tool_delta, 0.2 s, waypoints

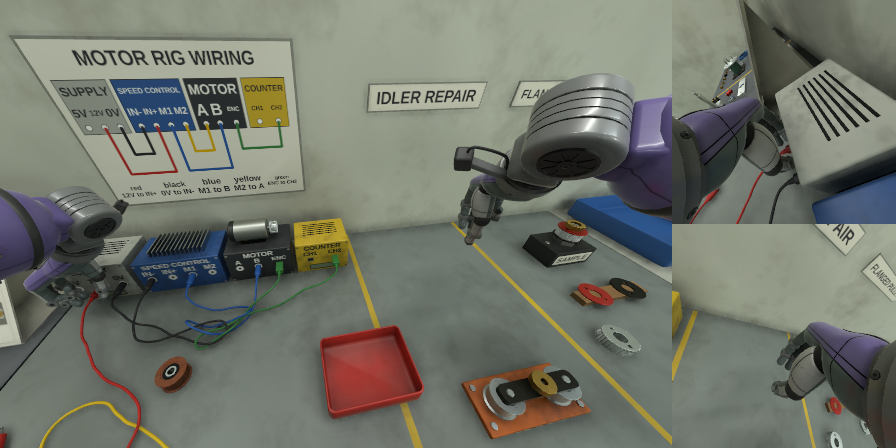R 239 251 321, 0 100 0, 33 0 94, 26, tips 15 26 124, 23 67 125, 6 67 125, -10 40 66. L -504 397 289, 0 100 0, 97 0 25, 25, tips 15 -27 124, 24 -66 125, 7 -67 125, -10 -40 66. Base. Camera 443, 0 59 80, 100 0 0

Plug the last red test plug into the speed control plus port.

R500500500500500500499t500500500i500500500m501500500r500500500 L497498474500499500501t500500500i500500500m500499500r500500499 B500500499
